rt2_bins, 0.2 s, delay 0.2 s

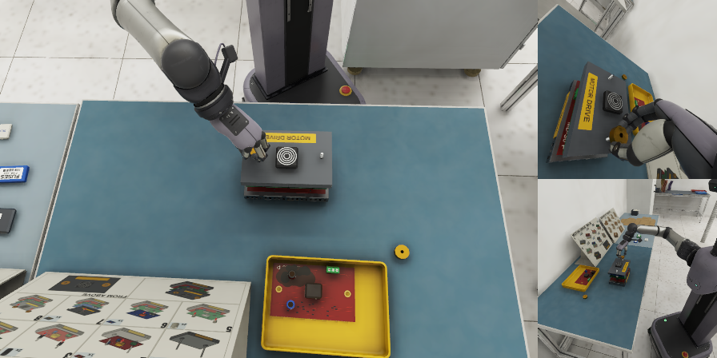R 409 -379 142, 0 0 -100, 93 36 0, 20, tips 13 22 104, 20 55 105, 5 54 105, -8 36 47. Base. Camera 711 -471 775, -34 13 -93, 47 88 -5

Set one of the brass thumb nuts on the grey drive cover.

0 128 127 125 128 128 128 238 128 128 128 128 128 128 128 128 128 128 128 128 128 128 128
